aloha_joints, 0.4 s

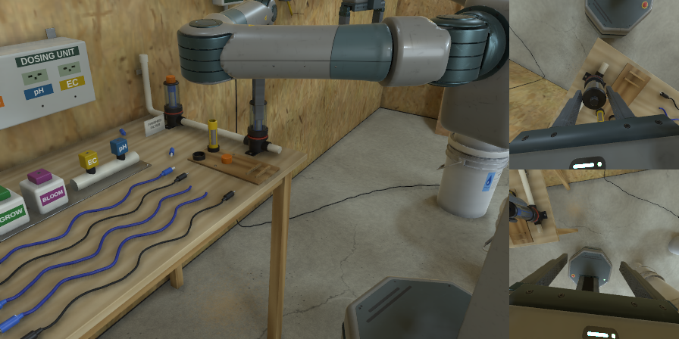R joints 104 15 -80 115 -72 96 -78, 442 13 1037, 0 0 -100, 0 -100 0, 128. L joints 88 55 -84 116 -90 94 117, 539 294 900, 0 0 -100, -83 56 0, 59. Torso joints 625. Base. Camera -275 974 1294, 68 -56 -48, -63 -78 1
[1.534, 0.958, -1.462, 2.027, -1.563, 1.648, 2.045, 0.46, 1.823, 0.266, -1.396, 2.010, -1.249, 1.681, -1.360, 1.00, 0.625, 0.000, 0.000, 0.000]

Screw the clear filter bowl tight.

[1.552, 0.957, -1.484, 2.025, -1.555, 1.639, 2.059, 0.33, 1.823, 0.266, -1.396, 2.009, -1.249, 1.681, -1.360, 1.00, 0.624, 0.000, 0.000, 0.000]
